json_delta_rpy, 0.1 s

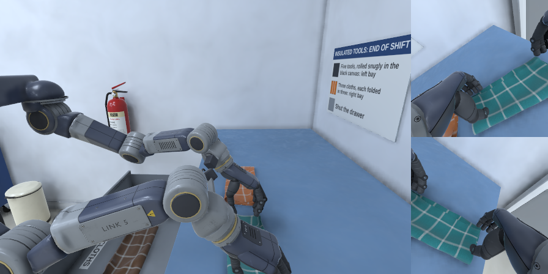R 740 -120 899, 1 12 -99, 100 3 1, 44, tips 15 17 125, 21 77 125, 4 77 126, -13 77 121, -27 79 110. L 732 73 900, 1 -12 -99, -100 -3 -1, 45, tips 15 -17 124, 21 -76 125, 4 -77 125, -13 -77 122, -27 -79 109. Base. Camera 693 -454 1282, -12 95 -30, 99 11 -4

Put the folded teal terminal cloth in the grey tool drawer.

{"right": {"position": {"x": 8.6, "y": 4.7, "z": -6.3}, "rotation": {"roll": -0.1, "pitch": -0.4, "yaw": 0.4}, "grip": 0.40, "thumb": {"thumb_x": 0.1, "thumb_y": 6.0, "thumb_z": -1.0}, "index": {"index_x": 0.0, "index_y": -2.6, "index_z": 0.0}, "middle": {"middle_x": 0.0, "middle_y": -2.1, "middle_z": -0.9}}, "left": {"position": {"x": 8.1, "y": 5.5, "z": -6.3}, "rotation": {"roll": 0.0, "pitch": -0.4, "yaw": 0.4}, "grip": 0.41, "thumb": {"thumb_x": -0.1, "thumb_y": -5.1, "thumb_z": 0.0}, "index": {"index_x": 0.0, "index_y": 2.3, "index_z": 0.0}, "middle": {"middle_x": 0.0, "middle_y": 1.2, "middle_z": 0.0}}}
